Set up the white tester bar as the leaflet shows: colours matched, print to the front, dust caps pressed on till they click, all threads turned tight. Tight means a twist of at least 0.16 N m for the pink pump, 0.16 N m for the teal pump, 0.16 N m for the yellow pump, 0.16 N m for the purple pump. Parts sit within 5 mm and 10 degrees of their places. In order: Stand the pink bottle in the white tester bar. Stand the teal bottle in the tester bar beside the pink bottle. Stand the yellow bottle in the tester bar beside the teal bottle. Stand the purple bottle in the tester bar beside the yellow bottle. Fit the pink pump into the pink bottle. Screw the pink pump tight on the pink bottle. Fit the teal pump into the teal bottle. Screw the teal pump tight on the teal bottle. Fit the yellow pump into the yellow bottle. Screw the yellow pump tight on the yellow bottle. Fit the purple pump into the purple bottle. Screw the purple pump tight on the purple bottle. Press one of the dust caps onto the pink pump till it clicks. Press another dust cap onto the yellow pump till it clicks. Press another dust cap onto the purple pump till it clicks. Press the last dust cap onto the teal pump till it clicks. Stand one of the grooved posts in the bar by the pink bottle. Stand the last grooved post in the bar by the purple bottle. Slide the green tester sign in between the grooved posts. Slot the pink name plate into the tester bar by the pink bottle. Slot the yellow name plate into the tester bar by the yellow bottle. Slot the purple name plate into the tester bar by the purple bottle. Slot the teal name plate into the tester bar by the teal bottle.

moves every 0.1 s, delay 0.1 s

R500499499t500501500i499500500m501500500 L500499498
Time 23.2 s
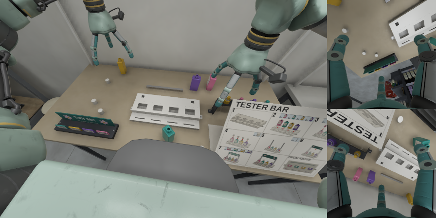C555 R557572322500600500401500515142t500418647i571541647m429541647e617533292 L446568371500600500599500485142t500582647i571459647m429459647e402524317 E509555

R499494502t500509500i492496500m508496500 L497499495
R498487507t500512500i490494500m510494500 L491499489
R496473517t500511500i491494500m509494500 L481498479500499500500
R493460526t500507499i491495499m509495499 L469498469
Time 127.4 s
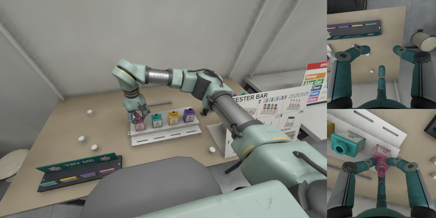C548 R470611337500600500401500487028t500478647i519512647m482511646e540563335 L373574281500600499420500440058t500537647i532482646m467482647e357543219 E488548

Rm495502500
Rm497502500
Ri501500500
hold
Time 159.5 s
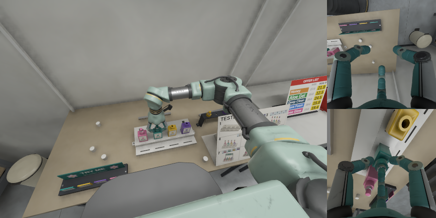C548 R492641341501600500522500402040t500472647i524514647m476514646e561567335 L373574281500600499420500440058t500537647i532482646m467482647e357543219 E488548

R501499499500440500500
R501499499500440500500
R501499499500440500500
R502499499499440500500
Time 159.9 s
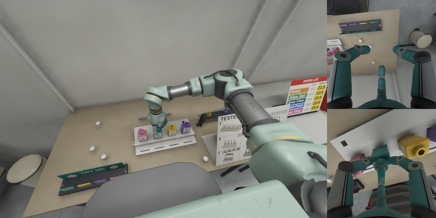C548 R492641341501600501583500445040t500472647i524514647m476514646e559561336 L373574281500600499420500440058t500537647i532482646m467482647e357543219 E488548

R501498499499440500500
R501498499500441500500
R501498499500441501500
R502499499500440501500
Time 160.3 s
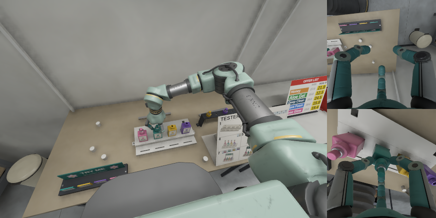C548 R492641341501600500598499518040t500472647i524514647m476514646e557555336 L373574281500600499420500440058t500537647i532482646m467482647e357543219 E488548

R502499499500440500500
R501499499500440500500
R501498499500440500500
R501498499500441500500
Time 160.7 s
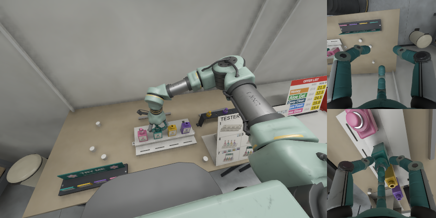C548 R492641341500600501558499582040t500472647i524514647m476514646e556551336 L373574281500600499420500440058t500537647i532482646m467482647e357543219 E488548

R502499499500443500500
R501499499500448500500
R501499500500461500500
R501499499500479500500
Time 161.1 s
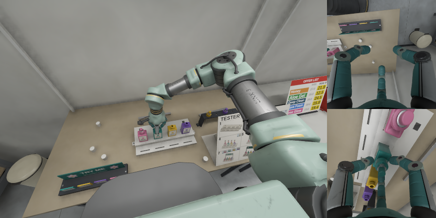C548 R492641341500600500489500599040t500472647i524514647m476514646e554547336 L373574281500600499420500440058t500537647i532482646m467482647e357543219 E488548

hold
hold
hold
Rt500504500i497498500m503499500
Rt500505500i496498500m504498500
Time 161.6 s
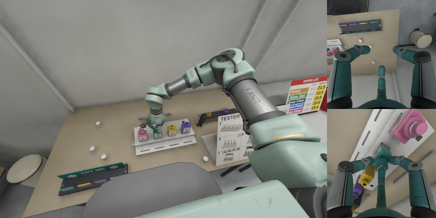C548 R492641341500600500470500596040t500472647i524514647m476514646e553546336 L373574281500600499420500440058t500537647i532482646m467482647e357543219 E488548

Rt500505500i496498500
Rt500505500i496498500m504498500
Rt500505500i496498500m504498500
Rt500505500i496498500
